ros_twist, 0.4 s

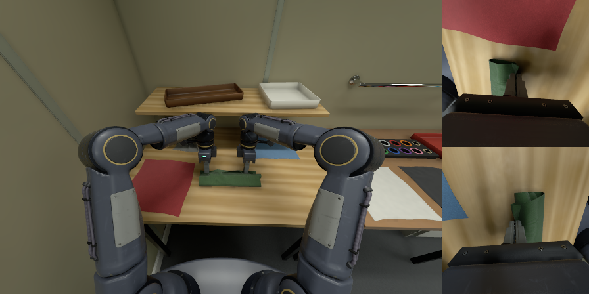R 478 -114 27, -24 0 -97, -97 2 24, 2. L 477 62 29, -24 0 -97, 97 -2 -24, 2. Base. Head 0 42. Camera 57 0 549, 74 0 -67, 0 -100 0

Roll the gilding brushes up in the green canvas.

right_twist: {linear: {x: 0.014, y: -0.002, z: -0.015}, angular: {x: 0.00, y: -0.05, z: 0.00}}
right_gripper: {position: 0.003}
left_twist: {linear: {x: 0.015, y: 0.005, z: -0.016}, angular: {x: 0.00, y: -0.05, z: 0.00}}
left_gripper: {position: 0.003}
cmd_vel: {linear: {x: 0.000, y: 0.000}, angular: {z: 0.000}}
head: {pan: 0.00, tilt: 0.00}
